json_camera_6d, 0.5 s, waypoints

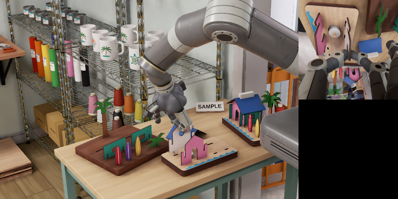R 104 86 1650, 31 70 64, -57 -39 72, 0, tips 0 -10 175, 30 95 177, 0 11 178, -30 94 176. Camera 837, -4 -92 -38
{"arm": {"position": [0.104, 0.086, 1.650], "rotation": [-0.757, 0.590, -0.281, -0.574, -0.394, 0.718], "gripper": 0.000, "thumb": [0.000, -0.010, 0.175], "index": [0.030, 0.095, 0.177], "middle": [0.000, 0.011, 0.178], "ring": [-0.030, 0.094, 0.176]}}

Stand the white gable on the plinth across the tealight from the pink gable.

{"arm": {"position": [0.105, 0.093, 1.650], "rotation": [-0.765, 0.581, -0.277, -0.572, -0.415, 0.708], "gripper": 0.000, "thumb": [0.000, 0.013, 0.162], "index": [0.030, 0.095, 0.177], "middle": [0.000, -0.027, 0.154], "ring": [-0.030, 0.094, 0.176]}}
